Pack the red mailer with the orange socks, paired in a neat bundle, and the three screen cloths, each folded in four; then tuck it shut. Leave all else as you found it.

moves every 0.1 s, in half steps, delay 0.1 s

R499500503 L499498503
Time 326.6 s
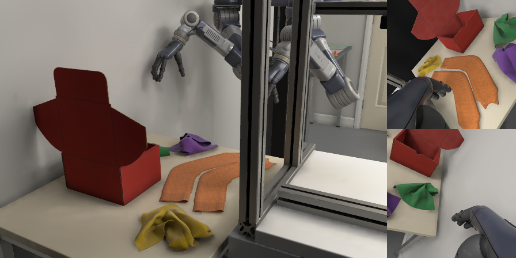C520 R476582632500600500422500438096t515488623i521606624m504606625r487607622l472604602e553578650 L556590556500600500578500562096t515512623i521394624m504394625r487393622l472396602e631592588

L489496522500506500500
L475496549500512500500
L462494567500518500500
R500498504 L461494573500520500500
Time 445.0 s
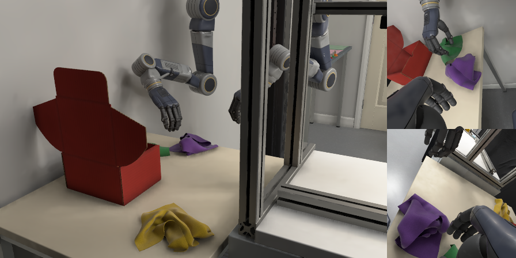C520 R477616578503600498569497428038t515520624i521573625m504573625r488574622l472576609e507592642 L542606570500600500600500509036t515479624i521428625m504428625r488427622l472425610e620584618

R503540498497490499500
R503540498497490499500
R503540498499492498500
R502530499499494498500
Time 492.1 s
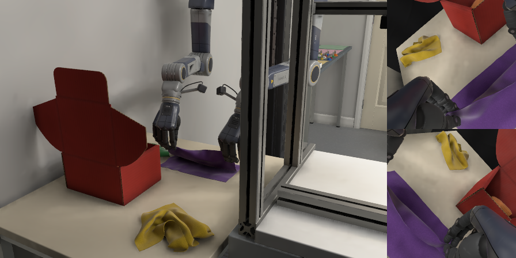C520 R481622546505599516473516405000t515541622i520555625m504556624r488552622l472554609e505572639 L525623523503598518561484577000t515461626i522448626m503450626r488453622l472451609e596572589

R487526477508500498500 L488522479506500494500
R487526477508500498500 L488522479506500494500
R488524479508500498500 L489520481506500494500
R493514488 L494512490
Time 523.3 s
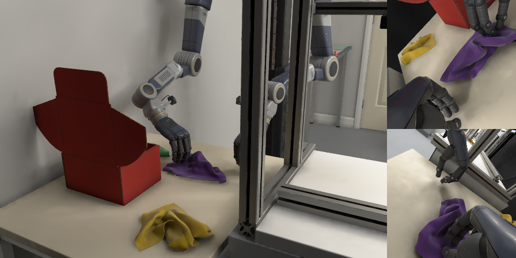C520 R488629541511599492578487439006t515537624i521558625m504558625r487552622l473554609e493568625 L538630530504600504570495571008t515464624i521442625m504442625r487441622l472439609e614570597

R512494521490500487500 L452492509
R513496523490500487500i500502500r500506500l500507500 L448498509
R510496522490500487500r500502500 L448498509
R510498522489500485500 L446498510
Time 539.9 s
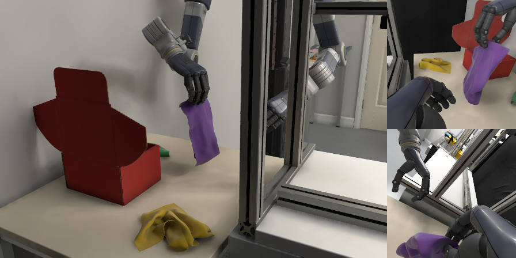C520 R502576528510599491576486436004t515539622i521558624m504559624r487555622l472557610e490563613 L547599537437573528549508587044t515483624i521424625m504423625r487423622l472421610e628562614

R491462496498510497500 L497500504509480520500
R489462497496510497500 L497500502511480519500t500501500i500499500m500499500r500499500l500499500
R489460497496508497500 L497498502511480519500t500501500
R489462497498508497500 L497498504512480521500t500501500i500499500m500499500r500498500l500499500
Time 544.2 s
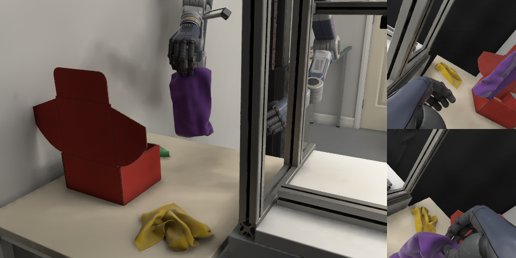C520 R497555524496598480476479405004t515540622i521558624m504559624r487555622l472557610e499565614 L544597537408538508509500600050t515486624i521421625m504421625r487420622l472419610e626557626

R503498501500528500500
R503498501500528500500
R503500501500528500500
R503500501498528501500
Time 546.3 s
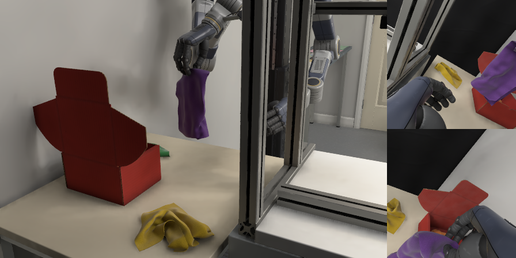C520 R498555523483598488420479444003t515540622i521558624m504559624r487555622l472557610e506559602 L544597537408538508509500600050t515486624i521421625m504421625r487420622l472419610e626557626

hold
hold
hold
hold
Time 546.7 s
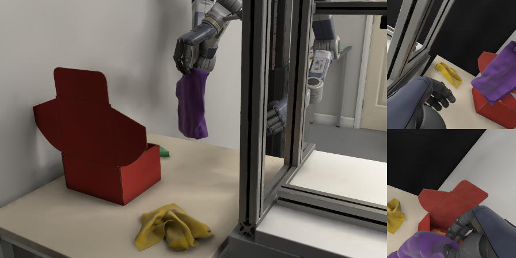C520 R498555523483598488420479444003t515540622i521558624m504559624r487555622l472557610e506559601 L544597537408538508509500600050t515486624i521421625m504421625r487420622l472419610e626557626

hold
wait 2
R501510518502494499500 L504500500
R504522535501488497500 L508502498
R504526544501486497500 L508502498
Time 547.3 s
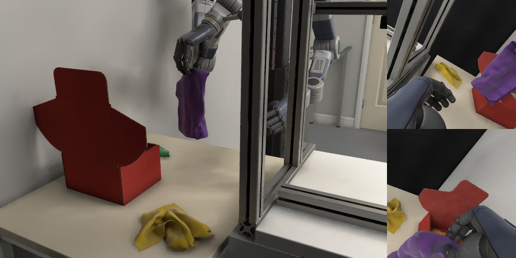C520 R498556524483598488421480443003t515540622i521558624m504559624r487555622l472557610e506560603 L545597537408538508509500600050t515486624i521421625m504421625r487420622l472419610e626557626

R502526545503486498500 L508502498
R503526542503486498500 L508504498
R504526539503486496500 L510504497
R504526539503486496500 L510504497
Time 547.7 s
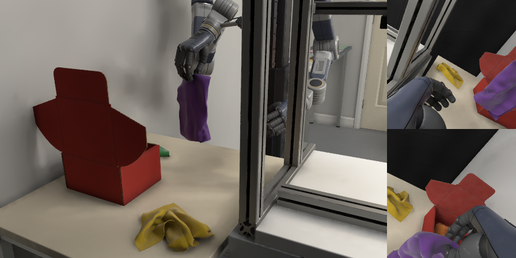C520 R499562533486598488427482434003t515540622i521558624m504559624r487555622l472557610e505566614 L546598536408538508509500600050t515486624i521421625m504421625r487420622l472419610e625557626

R505526541503486498500 L508504498
R505526541502486499500 L508504498
R505526541501486497500 L510502497
R503526542503486496500 L510504497
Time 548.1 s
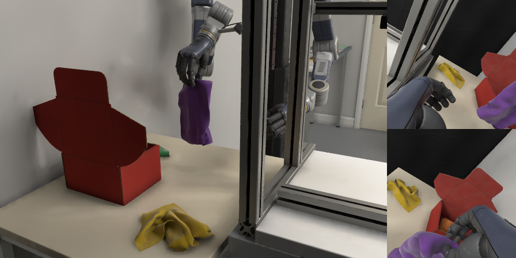C520 R500568541489599489434485426003t515540622i521558624m504559624r487555622l472557610e506570626 L548599535408538508509500600050t515486624i521421625m504421625r487420622l472419610e625558626

R502526540503486498500 L507504496
R504526539503486498500 L507504496
R505526541503486498500 L510502497
R505526541503486498500 L510502497
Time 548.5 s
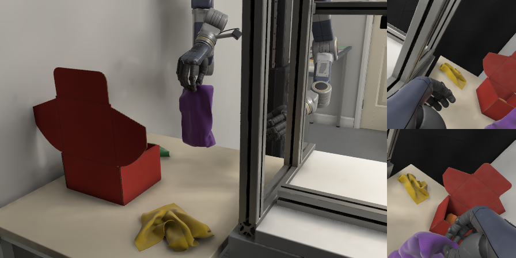C520 R500574549493599490442487419003t515540622i521558624m504559624r487555622l472557609e507572639 L550600534408538508509500600050t515486624i521421625m504421625r487420622l472419610e624558625

R504526539501486497500 L508502498
R505524534501492497500 L504502500
R509524527503498498500
R508522523
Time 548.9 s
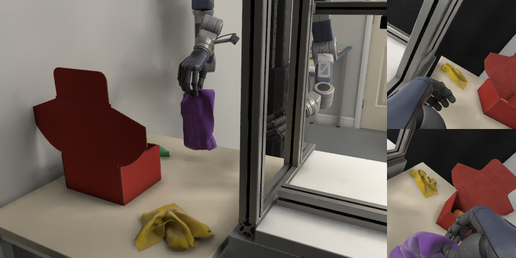C520 R501580557495599491450490414003t515540622i521558624m504559624r487555622l472557610e509571652 L552601533408538508509500600050t515486624i521421625m504421625r487420622l472419610e624559625

R509522520502500499500
R510522522503500498500
R508522523
R504514516
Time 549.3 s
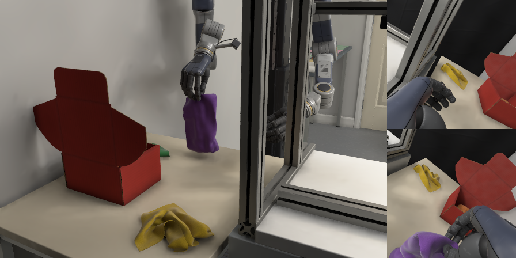C520 R503585562496600493450492414003t515540622i521558624m504559624r487555622l472557610e511570658 L552601533408538508509500600050t515486624i521421625m504421625r487420622l472419610e624559625

R501506506
R500504500
R500504500
R501504502
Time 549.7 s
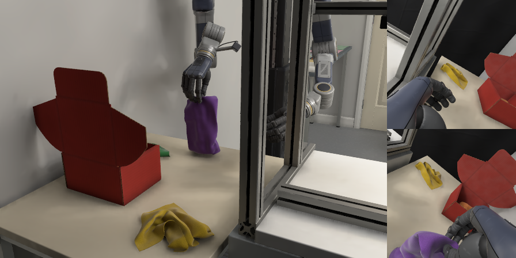C520 R504587564496600494450493414003t515540622i521558624m504559624r487555622l472557610e511569661 L552601533408538508509500600050t515486624i521421625m504421625r487420622l472419610e624559625

hold
hold
R499500503
hold
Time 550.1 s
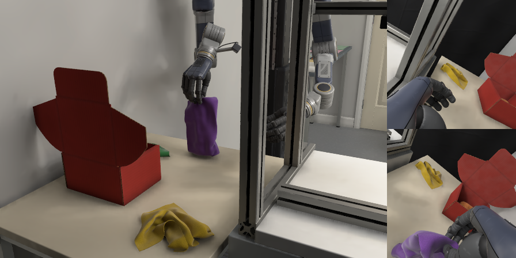C520 R504588564496600494450493414003t515540622i521558624m504559624r487555622l472557610e511569662 L552601533408538508509500600050t515486624i521421625m504421625r487420622l472419610e624559625

hold
hold
hold
hold
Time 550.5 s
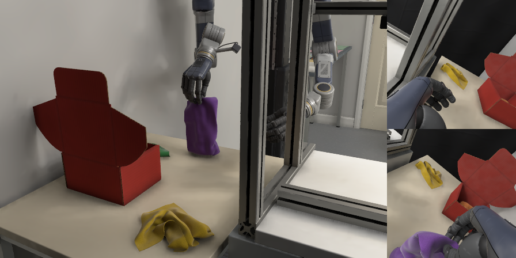C520 R504588564496600494450493414003t515540622i521558624m504559624r487555622l472557610e511569662 L552601533408538508509500600050t515486624i521421625m504421625r487420622l472419610e624559625

hold
hold
hold
hold
hold
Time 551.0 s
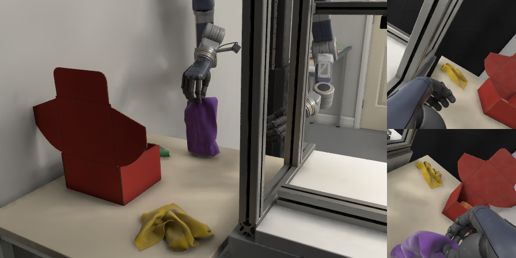C520 R504588564496600494450493414003t515540622i521558624m504559624r487555622l472557610e511569662 L552601533408538508509500600050t515486624i521421625m504421625r487420622l472419610e624559625

hold
hold
R500500500
R497506495
R495512491
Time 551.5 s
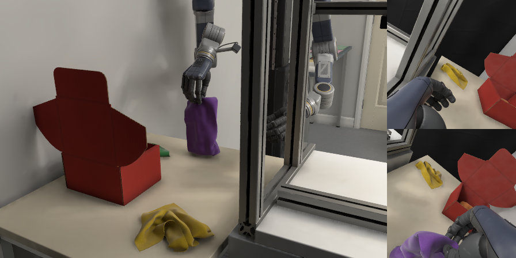C520 R504588564496600494450493414003t515540622i521558624m504559624r487555622l472557610e511569662 L552601533408538508509500600050t515486624i521421625m504421625r487420622l472419610e624559625

R492514491
R492514491
R494514490
R493514488
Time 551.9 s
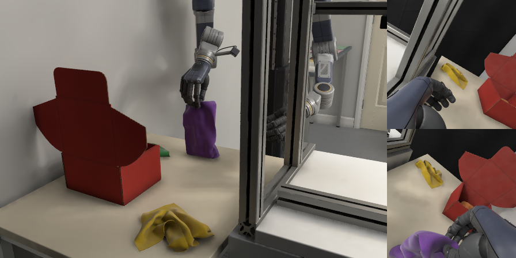C520 R502591561496600494450493414003t515540622i521558624m504559624r487555622l472557610e511570661 L552601533408538508509500600050t515486624i521421625m504421625r487420622l472419610e624559625

R489518485
R487520482
R486522480
R487522477
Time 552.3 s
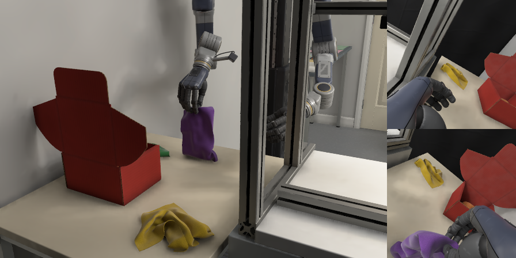C520 R500595558496600494450493414003t515540622i521558624m504559624r487555622l472557609e511570658 L552601533408538508509500600050t515486624i521421625m504421625r487420622l472419610e624559625

R488522479
R488522479
R485522478
R485520478
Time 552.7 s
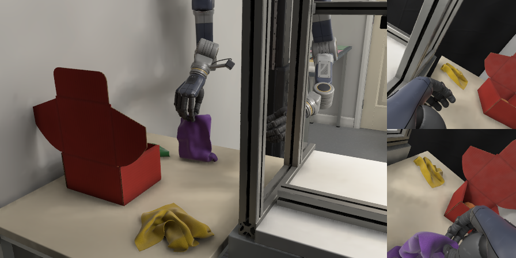C520 R498600552496600494450493414003t515540622i521558624m504559624r487555622l472557610e511571655 L552601533408538508509500600050t515486624i521421625m504421625r487420622l472419610e624559625

R486520480
R489520481
R490520483
R487518482
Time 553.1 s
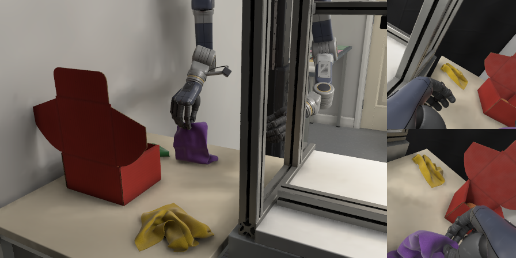C520 R495605548496600494450493414003t515540622i521558624m504559624r487555622l472557609e510571651 L552601533408538508509500600050t515486624i521421625m504421625r487420622l472419610e624559625

R487520482
R487520482
R487520482
R487518482
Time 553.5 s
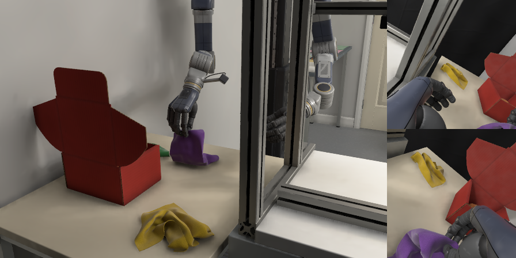C520 R492609543496600494450493414003t515540622i521558624m504559624r487555622l472557609e509572647 L552601533408538508509500600050t515486624i521421625m504421625r487420622l472419610e624559625

R489518481
R489520481
R489520481
R489518485
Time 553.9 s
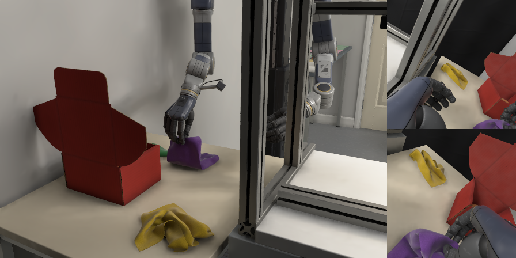C520 R489614538496600494450493414003t515540622i521558624m504559624r487555622l472557610e508572643 L552601533408538508509500600050t515486624i521421625m504421625r487420622l472419610e624559625

R492510491
hold
hold
R502498503
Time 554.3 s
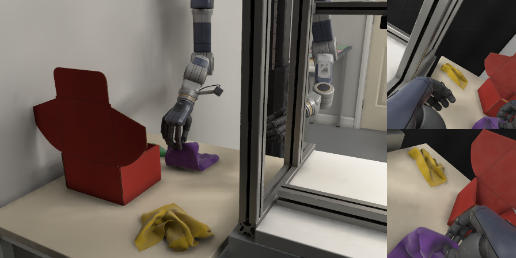C520 R488617536496600494450493414003t515540622i521558624m504559624r487555622l472557609e507572640 L552601533408538508509500600050t515486624i521421625m504421625r487420622l472419610e624559625

hold
hold
L501500502
R503498501
hold
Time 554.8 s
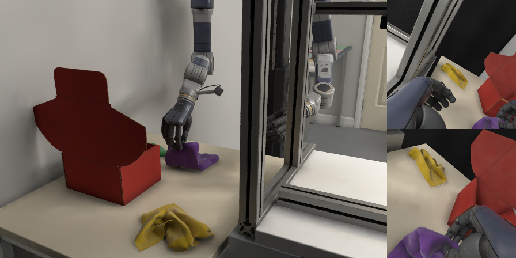C520 R488617536496600494450493414003t515540622i521558624m504559624r487555622l472557610e507572641 L552601533408538508509500600050t515486624i521421625m504421625r487420622l472419610e624559625

L501498502
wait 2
R506504510
R513506518498500501500
R515508522
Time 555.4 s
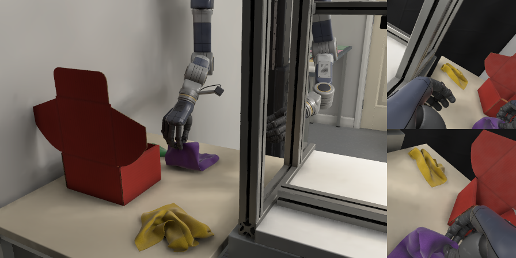C520 R488617536496600494450493414003t515540622i521558624m504559624r487555622l472557609e508572641 L552601533408538508509500600050t515486624i521421625m504421625r487420622l472419610e624559625

R514508520
R514512520498500501500
R513512518
R511514519498500501500
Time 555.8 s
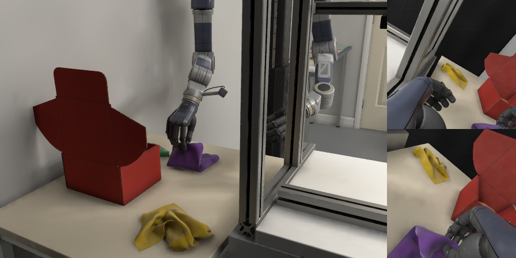C520 R491619540496600492450491414003t515540622i521558624m504559624r487555622l472557610e509572646 L552601533408538508509500600050t515486624i521421625m504421625r487420622l472419610e624559625

R510514517
R511516519498500501500
R510514517
R509516516
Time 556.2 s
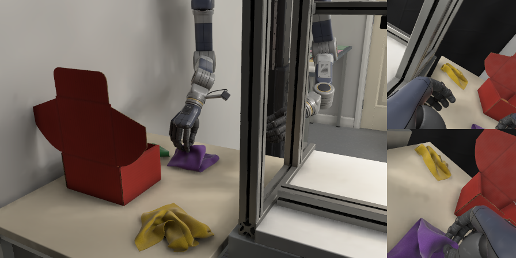C520 R494622544495599491450490414003t515540622i521558624m504559624r487555622l472557609e510571650 L552601533408538508509500600050t515486624i521421625m504421625r487420622l472419610e624559625

R507520512
R507522512
R507520512
R507520512
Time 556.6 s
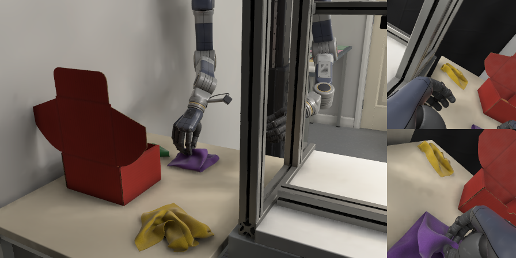C520 R495627547495599491450490414003t515540622i521558624m504559624r487555622l472557609e510571653 L552601533408538508509500600050t515486624i521421625m504421625r487420622l472419610e624559625

R506518510
R504510507
hold
R501500502
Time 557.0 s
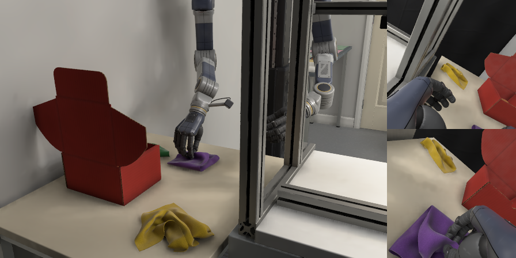C520 R496630549495599491450490414003t515540622i521558624m504559624r487555622l472557609e511571654 L552601533408538508509500600050t515486624i521421625m504421625r487420622l472419610e624559625

hold
hold
hold
R498500501
hold
R498498501
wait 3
R502504503502500499500
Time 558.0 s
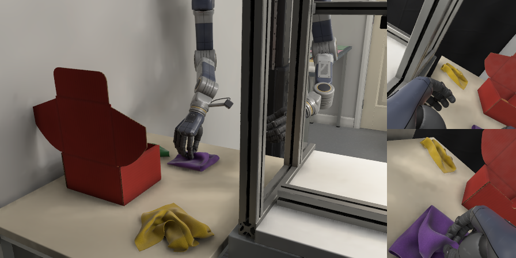C520 R496630548495599491450490414003t515540622i521558624m504559624r487555622l472557610e511571654 L552601533408538508509500600050t515486624i521421625m504421625r487420622l472419610e624559625

R503508505503500498500
R505510504505500497500
R505508504505500497500
R503504505t500500501i499500500r500501500l500502500
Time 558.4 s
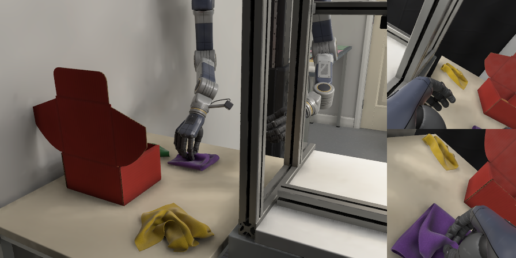C520 R497632549496600494450493414003t515540622i521558624m504559624r487555622l472557610e510571653 L552601533408538508509500600050t515486624i521421625m504421625r487420622l472419610e624559625

R502502508501500497500t500494502i500504501m500504501r500506500l500506500
R502502508501500497500t500491502i500506501m500506501r500509500l500509500
R504500507502500499500t500491501i500506501r500508500
R504500507t500492500i500505500m500507501r500507500l500507500
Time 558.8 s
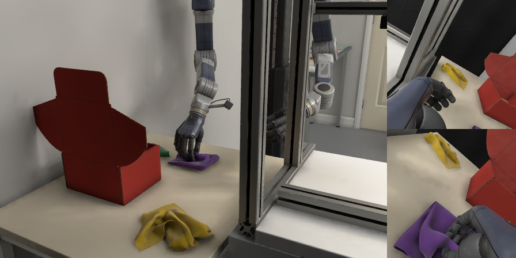C520 R497633550498600495450495414014t515533624i521562625m504563625r487562622l472564610e511571653 L552601533408538508509500600050t515486624i521421625m504421625r487420622l472419610e624559625

R503500505502500499500t500496500i500503500m501505501l500503500
R503500505t500495500i500504500m501507501r500505500l500505500
R503498505t500496500i500504500m501506500
R504500507t500495500i500505500m500507500r500504500l500505500
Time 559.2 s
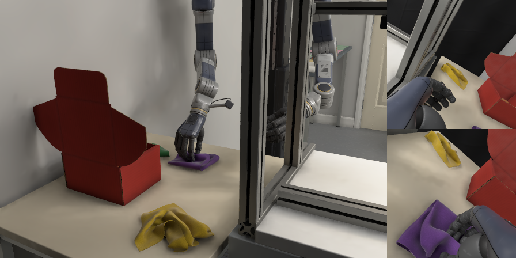C520 R498633551498600497450496414027t515526624i521567625m505570626r487569622l472570610e511571654 L552601533408538508509500600050t515486624i521421625m504421625r487420622l472419610e624559625

R504500507502500499500t500496500i500504500r500503500
R503498505t500495500i500504500m499502500r500504500l500504500
R503498505t500495500i500504500m499502500r500505500l500505500
R504500507t500495500i500504500
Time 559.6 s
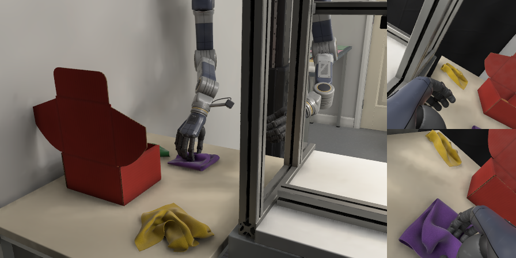C520 R499633552499600497450497414038t515521624i521573625m504575625r487573622l472575610e511571654 L552601533408538508509500600050t515486624i521421625m504421625r487420622l472419610e624559625

R502500508t500497500m500501500r500503500
hold
R499498503t500498500i500502500m500501500r500502500l500502500
R499490498
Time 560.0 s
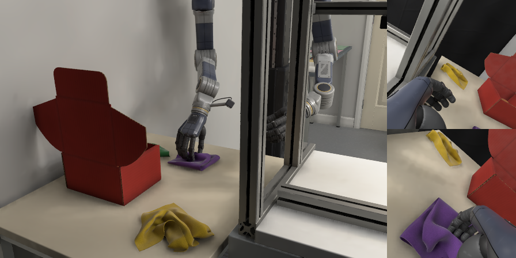C520 R499633553499600497450497414044t515518624i521576625m504576625r487577622l472578610e511571655 L552601533408538508509500600050t515486624i521421625m504421625r487420622l472419610e624559625

R501482497t500498500i500502500m500502500r500502500l500502500
R500476496
R500474496t500497500i500503500m500503500r500503500l500503500
R499472489t500497500m500503500
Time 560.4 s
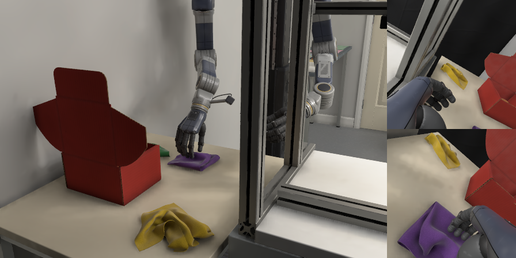C520 R499629552499600497450497414048t515516624i521578625m504578625r487579622l472580610e511571655 L552601533408538508509500600050t515486624i521421625m504421625r487420622l472419610e624559625

R500470479502500499500t500496500i500504500m500503500r500503500l500504500
R501470477t500496500i500504500m500503500r500503500l500503500
R500470479r500503500
R500482488i500501500
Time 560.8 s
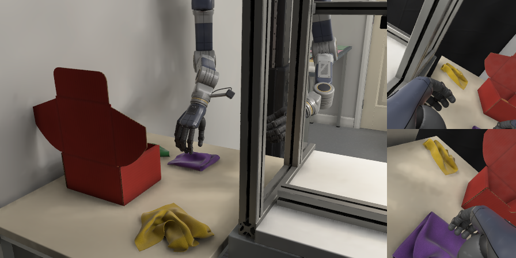C520 R499623548499600498450498414056t515511624i521583625m504582625r487583622l472585610e510571651 L552601533408538508509500600050t515486624i521421625m504421625r487420622l472419610e624559625

hold
R501498502
hold
R499500503500502500500t500501500i500499500r500499500
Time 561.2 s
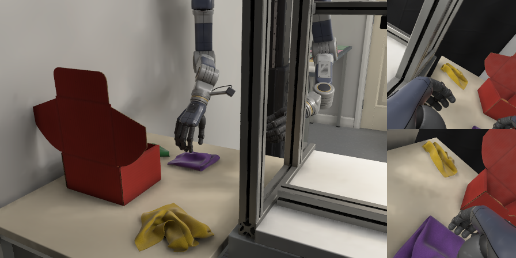C520 R499621547499600498450498414058t515510624i521583625m504583625r487584622l472585610e509571649 L552601533408538508509500600050t515486624i521421625m504421625r487420622l472419610e624559625

R498502501500512500500
R498504501498524501500t500502500m500499500l501499500
R498506501498530501500t500501500
R499506503500530500500i500499500r500499500
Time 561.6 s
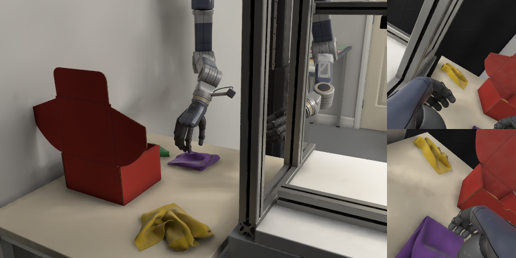C520 R499622547499600498440498420056t515511624i521583625m504582625r487583622l472585610e509572648 L552601533408538508509500600050t515486624i521421625m504421625r487420622l472419610e624559625

R497506504500530500500t500501500
R497506502500530500500r500498500l500499500
R498506501501530502500t501506500i500497500m500498500
R498504501499532503500t500501500i500499500m500499500
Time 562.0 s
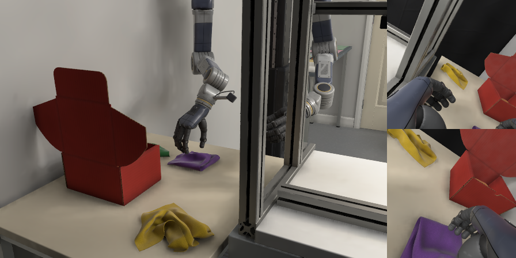C520 R498623547498600498423498436054t515512624i521582625m504582625r487582622l473584610e508572644 L552601533408538508509500600050t515486624i521421625m504421625r487420622l472419610e624559625

R499506503498532501500t500505500i500497500m500498500l500499500
R497506504500530500500t499500500i500499500r500499500l500498500
R497506504500530500500t500499500
R498506501500528500500t500498500
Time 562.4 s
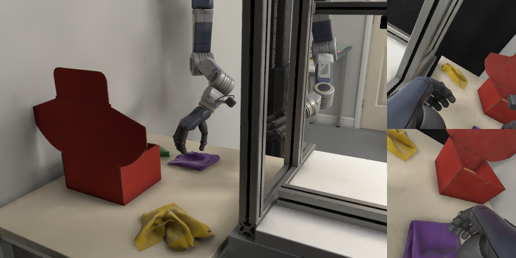C520 R497625547497600498410497456049t515516624i521579625m504580625r487581622l473582610e507572638 L552601533408538508509500600050t515486624i521421625m504421625r487420622l472419610e624559625

R498510501500516500500
R499514503500506500500
R501516502
R501516502
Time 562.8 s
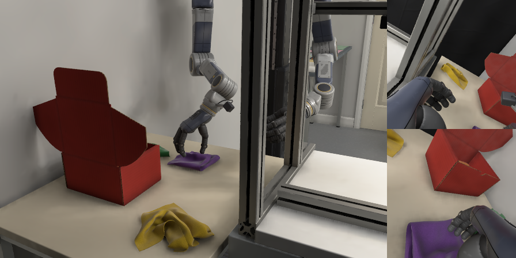C520 R497627547497600499406497467050t515514624i521579625m504580625r487580622l473581610e507571634 L552601533408538508509500600050t515486624i521421625m504421625r487420622l472419610e624559625

R501516502
R499516503
R499516503
R501514502t500498500i500502500m500502500r500502500l500503499
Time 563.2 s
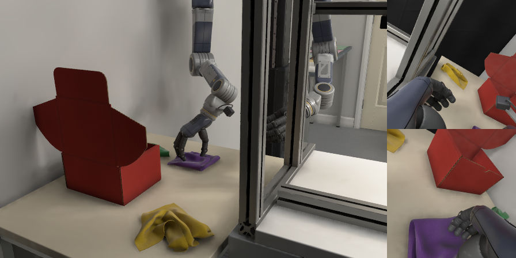C520 R497631547497600499406497466050t515514624i521579625m504580625r487580622l473581610e507571634 L552601533408538508509500600050t515486624i521421625m504421625r487420622l472419610e624559625

R504508503
R505502504t500495500i500504500m500504500r500504500l500504500
R506502506t501494500
R506502506502500499500t501493500i500503500m500503500l500502500
